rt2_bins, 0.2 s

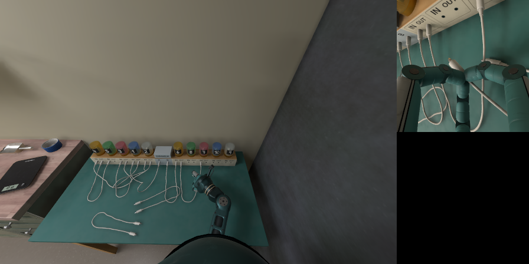R 485 156 63, 50 54 -68, -30 -63 -72, 1, tips 0 -5 134, 9 5 138, -9 5 138. Base. Head 17 43. Camera 110 24 801, 70 22 -68, 30 -96 0

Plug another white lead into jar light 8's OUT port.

0 134 135 131 134 120 102 247 128 129 127 128 128 127 128 128 127 128 128 128 128 128
